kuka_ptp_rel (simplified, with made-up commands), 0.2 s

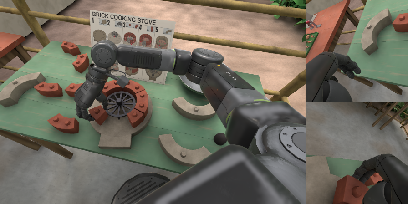R joints 74 27 -74 96 98 -71 -43, 415 7 892, 0 -1 -100, -28 96 -1, 43, tips 15 15 125, 23 73 126, 6 73 125, -10 43 56, -22 42 51. L joints 119 71 -120 103 73 -52 41, 521 381 948, -1 0 -100, -100 -2 1, 64, tips 15 -7 124, 24 -86 126, 6 -86 125, -10 -40 66, -21 -39 59. Torso joints 263. Base. Head -29 52. Camera 90 -34 1342, 49 -30 -82, -48 -88 3

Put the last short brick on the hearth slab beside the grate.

R: PTP_REL {A1 -0.67, A2 0.19, A3 -0.95, A4 -0.03, A5 -0.45, A6 1.13, A7 -0.54}
R: GRIP(27.9)
L: PTP_REL {A1 -0.08, A2 -0.03, A3 -0.04, A4 -0.02, A5 -0.05, A6 0.07, A7 0.05}
